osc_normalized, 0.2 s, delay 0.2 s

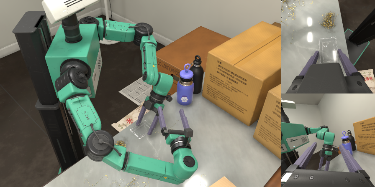R 433 -222 971, -16 98 13, 92 20 -35, 80. L 324 -137 784, -38 -37 -85, -70 72 0, 65. Camera 370 -995 1750, -5 75 -66, 100 3 -4

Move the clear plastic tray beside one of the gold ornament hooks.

[0.000, 0.000, 0.000, 0.000, 0.000, 0.000, -0.99, 0.002, 0.003, 0.000, 0.000, 0.000, 0.000, -1.00]
